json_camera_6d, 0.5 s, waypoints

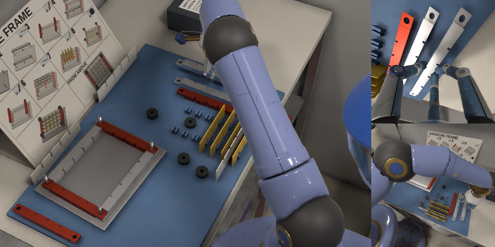R 78 -137 1478, 1 63 78, 48 -69 55, 14, tips 0 -22 146, 8 8 142, -7 8 142. Base. Camera 1912, -2 -63 -78
{"arm": {"position": [0.078, -0.137, 1.478], "rotation": [-0.878, -0.365, 0.309, 0.478, -0.688, 0.546], "gripper": 0.014, "thumb": [0.000, -0.022, 0.146], "index": [0.008, 0.008, 0.142], "middle": [-0.007, 0.008, 0.142]}, "base": [0.000, 0.000, 0.000]}

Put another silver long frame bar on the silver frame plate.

{"arm": {"position": [0.078, -0.141, 1.474], "rotation": [-0.878, -0.365, 0.309, 0.478, -0.687, 0.547], "gripper": 0.000, "thumb": [0.000, -0.005, 0.139], "index": [0.008, -0.003, 0.139], "middle": [-0.008, -0.004, 0.139]}, "base": [0.000, 0.000, 0.000]}
